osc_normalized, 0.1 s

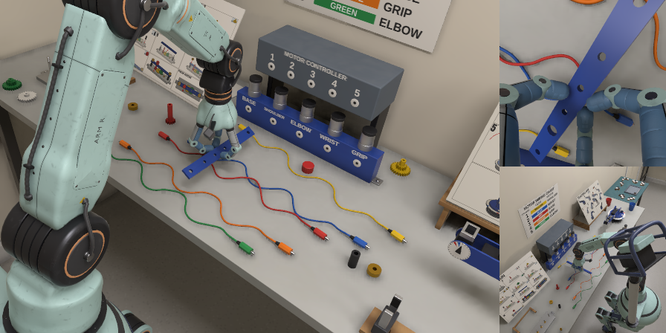R 407 60 50, 0 0 -100, -2 100 0, 17, tips 0 -25 135, 8 8 128, -10 9 128. Base. Camera -253 -500 729, 63 44 -64, 62 -78 8

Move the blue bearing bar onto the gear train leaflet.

[0.021, 0.064, 0.037, -0.011, -0.007, -0.098, 0.97, 0.000, 0.000, 0.000, 0.000, 0.000, 0.000, 0.000, 0.000, 0.000, 0.000, 0.000, 0.000]
